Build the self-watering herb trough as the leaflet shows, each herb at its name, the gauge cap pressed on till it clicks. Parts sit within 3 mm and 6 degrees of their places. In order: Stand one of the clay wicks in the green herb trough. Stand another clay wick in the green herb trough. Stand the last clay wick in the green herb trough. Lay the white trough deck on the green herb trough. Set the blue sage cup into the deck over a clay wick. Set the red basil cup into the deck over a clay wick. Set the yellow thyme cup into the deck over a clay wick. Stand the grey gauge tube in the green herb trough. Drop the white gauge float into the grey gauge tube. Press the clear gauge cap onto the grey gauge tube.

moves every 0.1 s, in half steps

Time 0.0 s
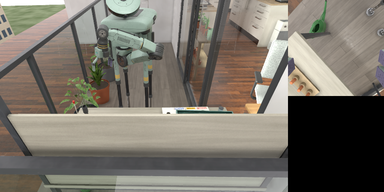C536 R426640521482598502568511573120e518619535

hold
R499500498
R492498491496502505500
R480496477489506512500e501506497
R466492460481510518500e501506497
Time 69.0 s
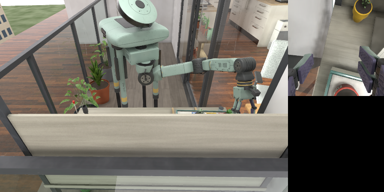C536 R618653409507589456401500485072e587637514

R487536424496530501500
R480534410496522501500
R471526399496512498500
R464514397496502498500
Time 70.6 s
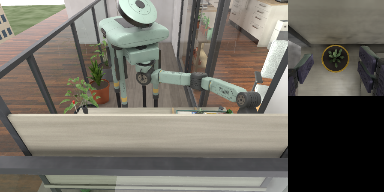C536 R605672369498587451400500503072e578644481

R499562491
R500552493
R501532497
hold
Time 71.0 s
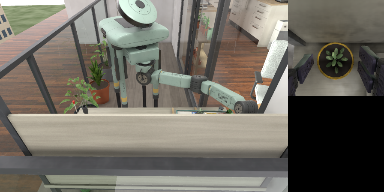C536 R605681367499587451400500503072e579649481

R500500500
R500500500500500500460
R500500500500500500460
R500500500500500500460
R500500500500500500460
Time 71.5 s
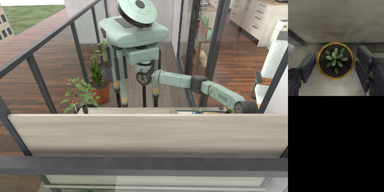C536 R605681368499587451400500503061e579650481

R500500500500500500460
R499500498500500500490
R500500500500500500490
R500500500500500500490
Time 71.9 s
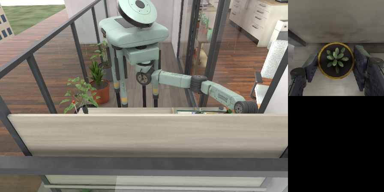C536 R605681367499587451400500503055e579649481

hold
hold
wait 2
R502470506500494500500
R506438515500488500500
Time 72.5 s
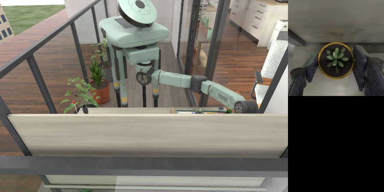C536 R606680368499587451400500501054e579648482

R516418538500476500500e509462528
R524416561500466500500e518462548
R530424576500462500500
R527430583500462500500
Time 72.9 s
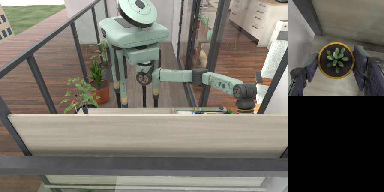C536 R610663379510587451402500480054e582641491

R525432587500460500500
R519432589501460502500
R508430586501460502500
R498430586503460501500
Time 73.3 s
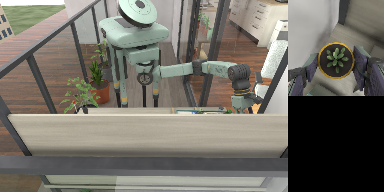C536 R614649397523587456412500453054e584632505

R482428584502460499500
R469430579500460500500
R456432574501460502500
R445436569501460502500
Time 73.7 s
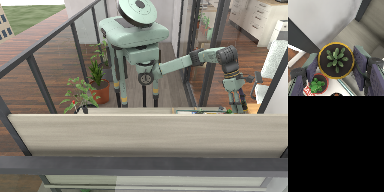C536 R609636412534586463427500432054e582620517

R437448567501460502500
R430466564501460502500
R434508556501462502500
R445550544503464501500e498496518
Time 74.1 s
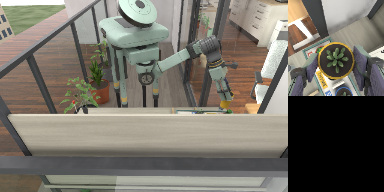C536 R594628427544586475452499413054e577612524

R466586528503462501500
R480600516502462503500
R490590507499474503500
R497570502499486503500
